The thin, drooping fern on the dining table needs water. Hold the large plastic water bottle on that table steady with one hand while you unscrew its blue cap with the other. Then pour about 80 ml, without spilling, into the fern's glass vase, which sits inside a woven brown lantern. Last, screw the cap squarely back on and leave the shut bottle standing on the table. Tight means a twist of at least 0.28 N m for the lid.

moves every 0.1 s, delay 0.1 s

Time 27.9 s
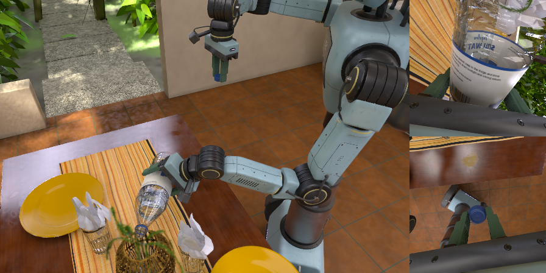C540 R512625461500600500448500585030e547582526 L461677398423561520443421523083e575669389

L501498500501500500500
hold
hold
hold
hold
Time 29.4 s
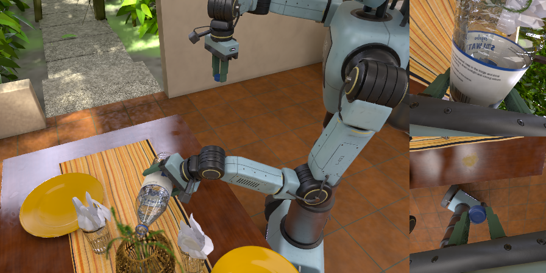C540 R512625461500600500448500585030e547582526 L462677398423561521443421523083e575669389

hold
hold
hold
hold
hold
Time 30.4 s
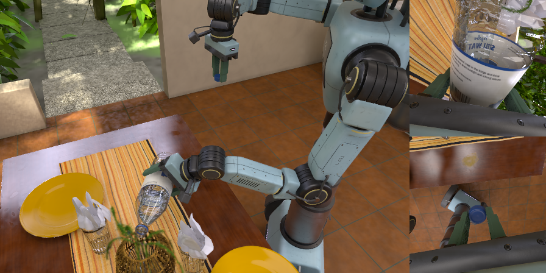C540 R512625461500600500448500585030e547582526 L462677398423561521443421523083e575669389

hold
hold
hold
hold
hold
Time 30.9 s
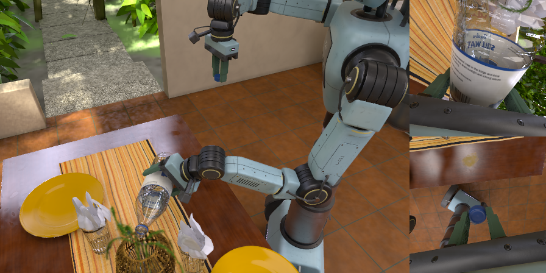C540 R512625461500600500448500585030e547582526 L462677398423561521443421523083e575669389

hold
hold
hold
hold
hold
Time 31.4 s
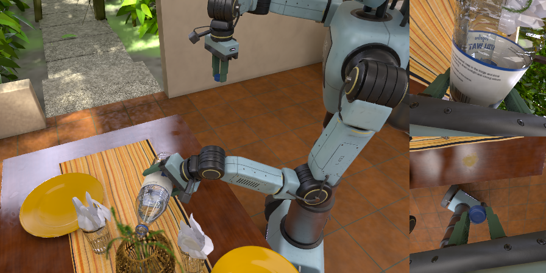C540 R512625461500600500448500585030e547582526 L462677398423561521443421523083e575669389

hold
L501497501498502502500
L502495503496505504500
L503493506494507506500
L503491508493508508500
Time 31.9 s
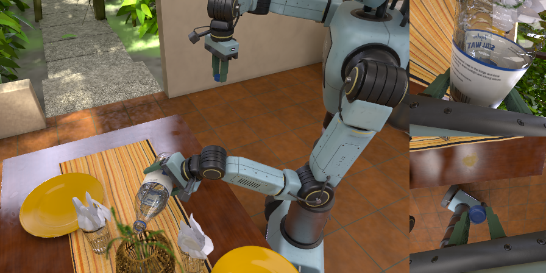C540 R512625461500600500448500585030e547582526 L462675399422558522449420531083e577669387

L504491510491510509500
L505492512490511510500
L507493513491511510500
L507493514491511510500
L508495516491511510500
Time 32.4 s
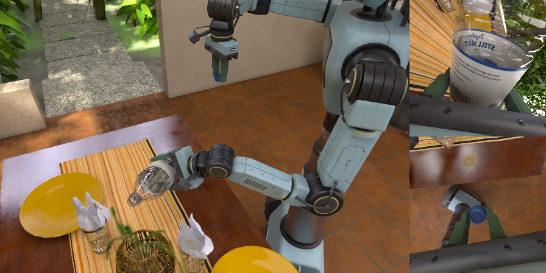C540 R512625461500600500448500585030e547582526 L465672405417549528470420552083e581669381

L508496517491511510500e509498484
L509497518491511510500e507498484
L509497519491511510500e506498486
L509498520491511510500e505498487
L510499520491511510500e504497487
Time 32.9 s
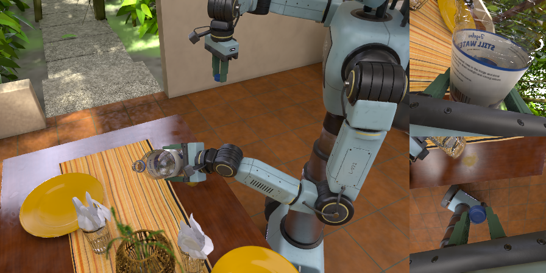C540 R512625461500600500448500585030e547582526 L470671416416538538501430571083e586668372

L511500520491511509500e503497487
L511500521491511509500e503498492
L511501521490511510500e504499498
L511502522490511510500e504500500
L511503522491511509500e502500499
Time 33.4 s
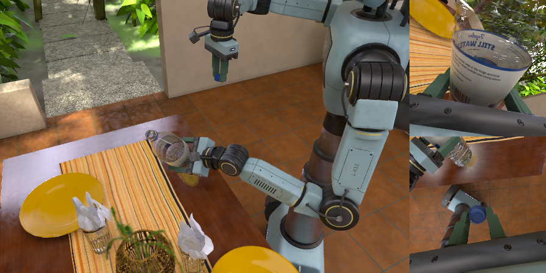C540 R512625461500600500448500585030e547582526 L476672428419531549529448581083e588668369

L511503522491511509500e501500498
L511504522491511510500e500499497
L511505521491511510500e499499496
L511506520490511510500e497498495
L511506520491511509500e495498495
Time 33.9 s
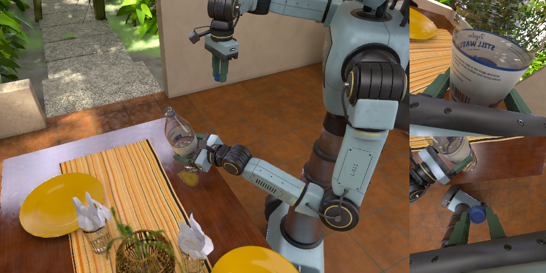C540 R512625461500600500448500585030e547582526 L482676440425527560553471580083e588667368

L511507520491511509500e493498494
R499500500 L510507520490511510500e490496492
R494499498 L510508518490511510500e488495491
R489500495 L510510517491510509500e489496493
R483501492 L510515518494507506500e495500502
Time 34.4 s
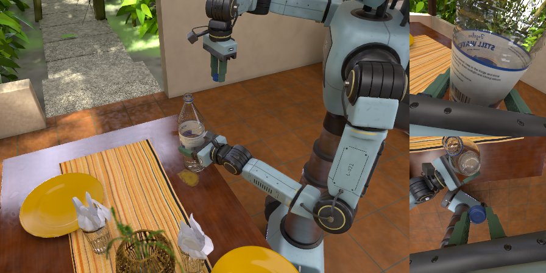C540 R510625460500600500448500585030e546582523 L487681450433526570572497570083e583666364

R477502491 L511518519
R475506490 L509518516500501500500
R476511490 L507516511e505504512
R482514492 L504512507e504503509
R489515496 L503508504e501502504
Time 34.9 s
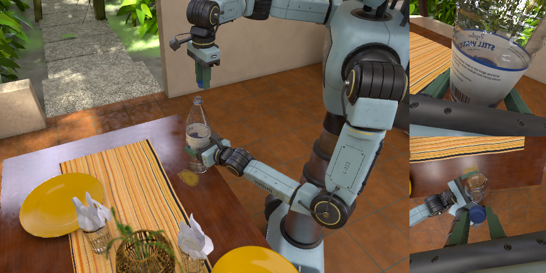C540 R498630455500600500448500585030e545584512 L491691457435526571574500568082e585668370

R495513499 L501503502e499501501
R498510499 Le500500501
R499505499
hold
hold
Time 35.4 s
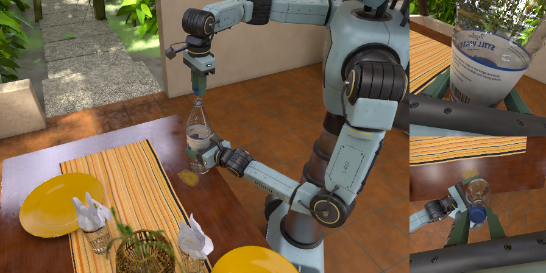C540 R496634454500600500448500585030e544586511 L492692458435526571574500568082e585668371

R501503501
R501506501
R500509501
R500510501
R500510501
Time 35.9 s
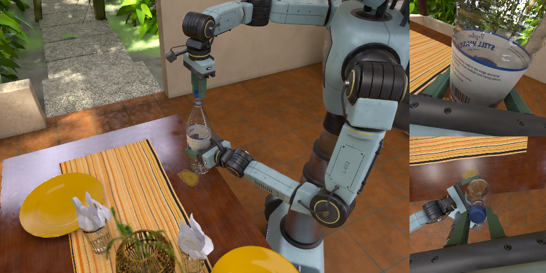C540 R496638454500600500448500585030e544588511 L492692458435526571574500568082e585668371

R500510501
R500508500
R500506500
hold
hold
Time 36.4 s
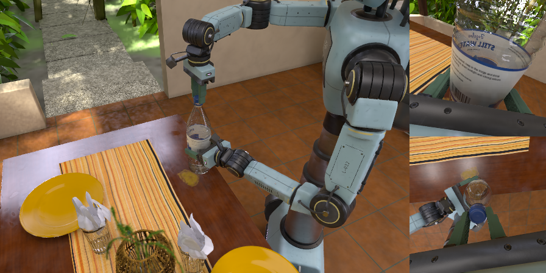C540 R496642455500600500448500585030e544590511 L492692458435526571574500568082e585668371

hold
hold
R500500500499508500500
R500500499499518500500
R501500499499528500500
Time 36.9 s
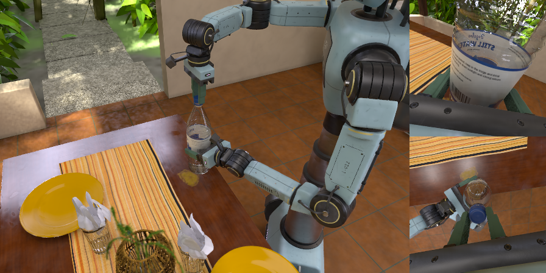C540 R496642455500600500459500591030e544590511 L492692458435526571574500568082e585668371

R501500499499536500500
R500500500498542500500
R500500500498547500500
R500500500498549500500
R500500499498549500500
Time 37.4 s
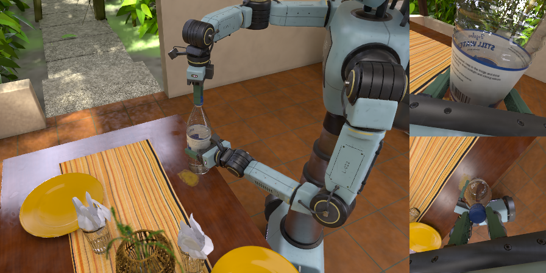C540 R496642455500600500538500592030e544590511 L492692458435526571574501568082e585668371

R500500499498549501500
R500500499498550501500e499505501
R500500499498549501500
R500501499498549501500
R499500500498550501500
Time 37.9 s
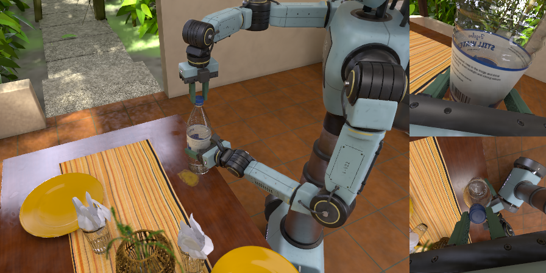C540 R496642455501600500597499524030e544591511 L492692458434526571574501568082e585668371

R499500500498550501500
R499500500499549501500
R500501500499549502500
R500501500499550502500
R499500500499549501500
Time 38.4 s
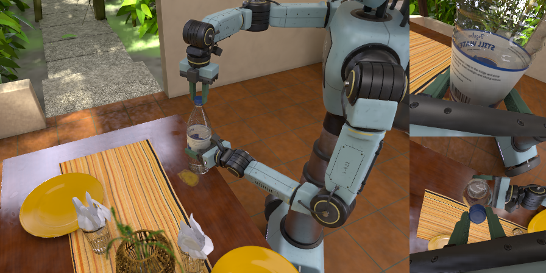C540 R496642455500600499576499435030e544592512 L492692458435526571574501568082e585668371

R499500500500549501500
R500500500500549501500
R500501500500549501500 L501499500501500499500
R500501501500550500500e499505497
R500500500499549500500
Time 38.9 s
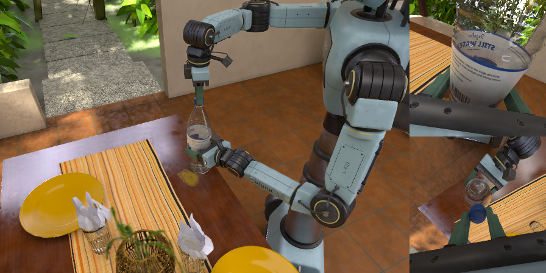C540 R496642455500600500493500400030e544593511 L492692458435526571574500568082e585668371

R500500500499548501500
R500500500500542500500
R500500500500534500500
R500500500500527500500
R501500500500521500500
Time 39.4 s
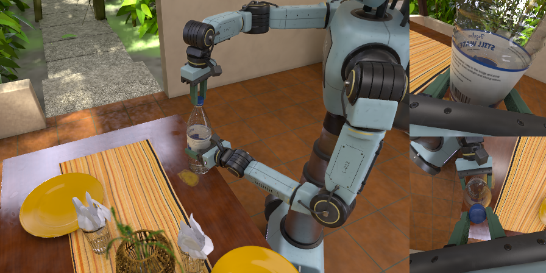C540 R496642455500600500432500427030e544594511 L492692458435526571574500568082e585668371

R501500500500518500500
R500500500500518500500
R500500500499518500500
R500500500499518500500
R500500500499518500500
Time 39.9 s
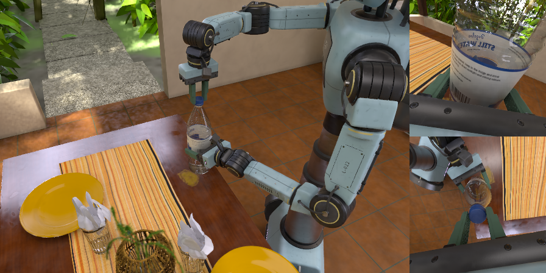C540 R496642455500600500410500456030e544595511 L492692458436526572574500567083e584667370

R500500500500499501500 L500499500501500499500
L500499500500499499497
hold
L501499500
L500499499501500499500
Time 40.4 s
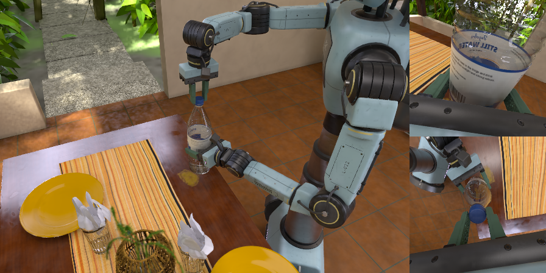C540 R496642455500600500410500456030e544595511 L492692458435526572574500567081e584668370

R500500500500499500540
R500500500500499500540 L500500500
R500500500500500500540
R500500500500500501540
R500500500500500501540
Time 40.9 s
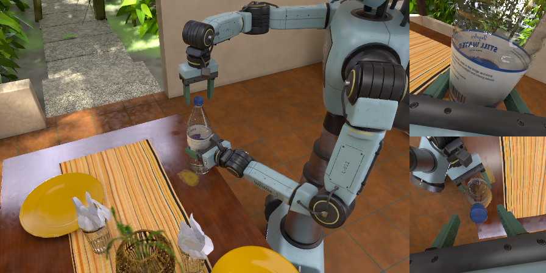C540 R496643455500600500411500455083e544595511 L492692458435526572574500567081e584667370

R500500500500500500526 L501500500
hold
hold
hold
L501501500
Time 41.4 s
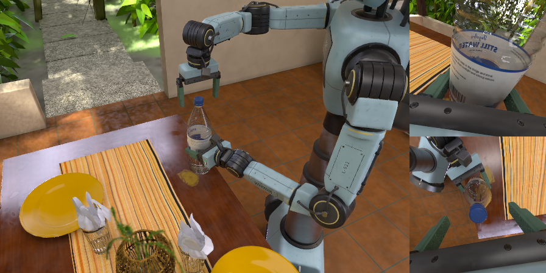C540 R496643455500600500411500455109e544595511 L492692458435526572574500567081e584667370

R500499500
R501492500
R503484501 L500503500500500500529
R508476503
R514471506
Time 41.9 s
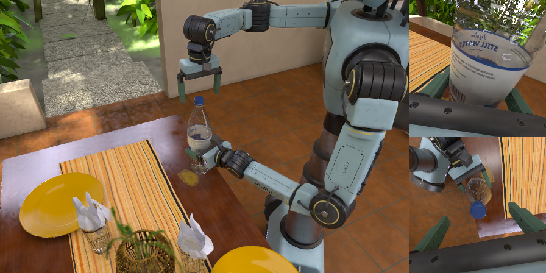C540 R498636455500600500411500455109e544592512 L492693458435525572574500567102e584667370

R523471510e503480523
R530475512e505475528 L501499500
R531481512e507477528 L505499495
R529487512 L510500488
R523492509 L517499481
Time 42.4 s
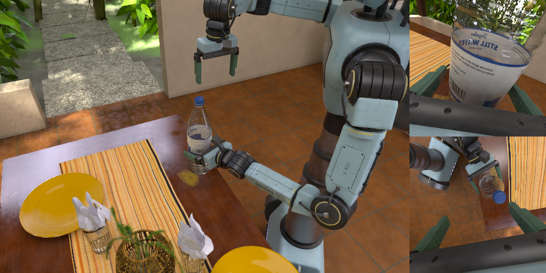C540 R512624461499600500411499455109e547581526 L494693455435526572574500567110e586667367

R517496506 L522496477
R509498503 L525494473
R503499501 L525492471
L523490474500500500500
L520488478
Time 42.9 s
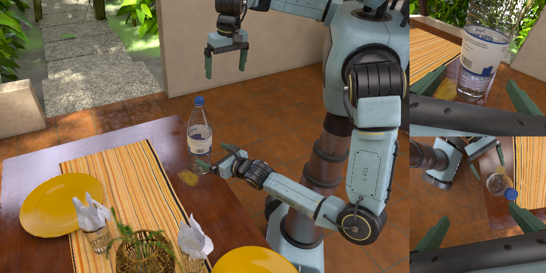C540 R517622463500600500411500455109e548581529 L507689441435526572574500567110e598661353

L515489484
L510492489
L505495494
hold
hold
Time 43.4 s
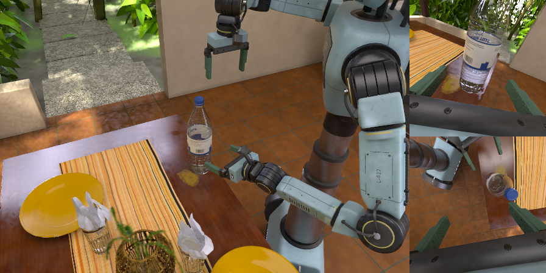C540 R517622463500600500411500455109e548581529 L512685436435526572574500567110e603658347

hold
hold
hold
hold
hold
